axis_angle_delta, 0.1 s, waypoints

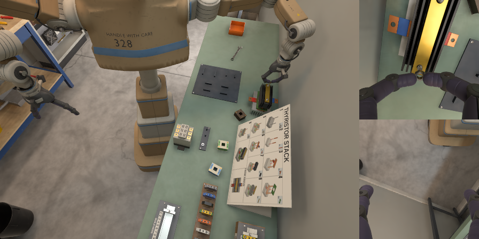R 314 -352 290, 0 0 -100, 0 100 0, 126, tips 0 -74 146, 0 74 147. L 139 649 148, -1 0 -100, -9 -100 1, 7, tips 0 13 130, 0 -11 131. Base. Camera 773 87 918, -51 6 -86, 12 99 -1

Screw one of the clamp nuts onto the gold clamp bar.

right position: 0.0 0.0 0.0; rotation: 0.67 -0.74 -0.04 0.1
left position: -0.1 0.0 -1.2; rotation: 0.03 -0.04 1.00 5.7; gripper: 0.0; thumb: 0.0 -0.3 -0.2; index: 0.0 0.5 -0.3
base: 0.0 0.0 0.0
